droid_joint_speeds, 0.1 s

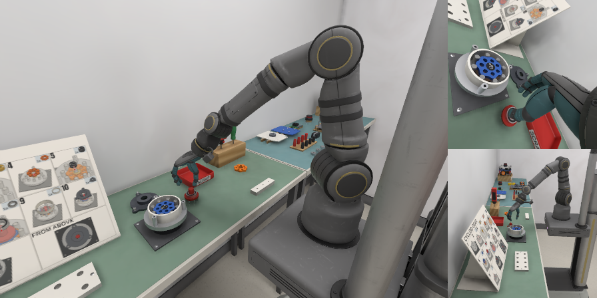R joints -46 5 -24 126 36 16 -44, 428 188 96, 0 0 -100, 82 57 -1, 38, tips 12 14 104, 18 65 105, 3 65 105. Torso joints 483. Base. Camera -71 489 453, 67 -63 -39, -69 -73 -1

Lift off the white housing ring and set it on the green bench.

[-0.45, 0.08, -0.04, -0.13, -0.90, -0.04, 1.25, 0.43, -0.008, -0.041, 0.000, 0.000, 0.039, 0.000, -0.008, 0.039, 0.000, 0.000, 0.000, 0.000, 0.00]
